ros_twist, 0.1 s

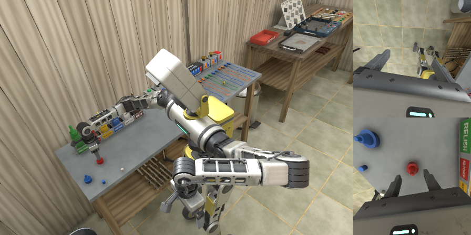R 466 -409 71, -1 0 -100, 2 -100 0, 58. L 303 317 361, 0 0 -100, 0 -100 0, 110. Base. Camera 492 656 1095, -36 -66 -65, -83 54 -9

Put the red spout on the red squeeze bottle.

right_twist: {linear: {x: 0.001, y: -0.002, z: -0.121}, angular: {x: 0.00, y: 0.00, z: 0.00}}
right_gripper: {position: 0.058}
left_twist: {linear: {x: 0.000, y: 0.000, z: 0.000}, angular: {x: 0.00, y: 0.00, z: 0.00}}
left_gripper: {position: 0.110}
cmd_vel: {linear: {x: 0.000, y: 0.000}, angular: {z: 0.00}}
